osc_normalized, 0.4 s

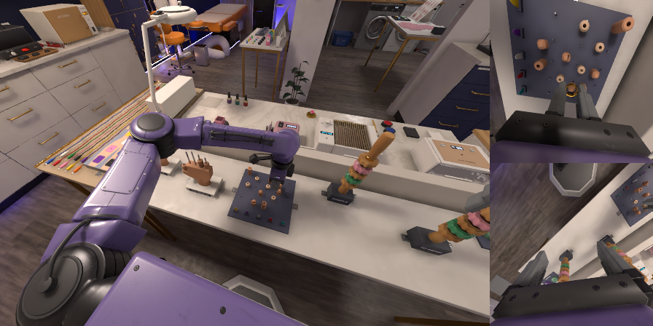R 320 -300 395, 0 0 -100, 50 87 0, 94. L 493 36 82, 1 -1 -100, 100 5 1, 23. Base. Camera 123 26 619, 61 22 -76, 34 -94 0

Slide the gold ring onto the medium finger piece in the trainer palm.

[0.000, 0.000, 0.000, 0.000, 0.000, 0.000, -1.00, -0.089, 0.477, 0.281, 0.000, 0.000, 0.000, 0.67, 0.000, 0.000, 0.000]
